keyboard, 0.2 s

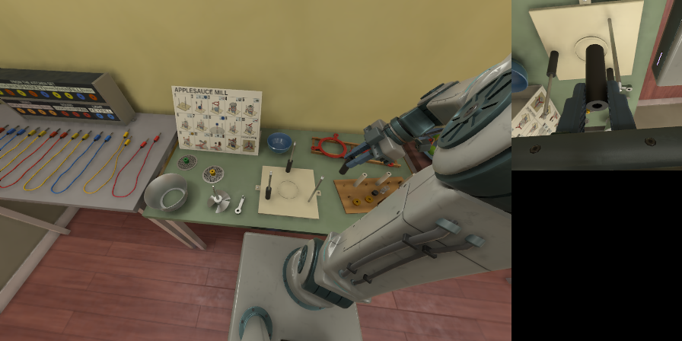R 290 404 331, -47 88 5, -10 0 -100, 20. Base. Camera 651, 0 81 59, 100 0 0

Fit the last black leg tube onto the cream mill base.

> a29 r26 s14 x11
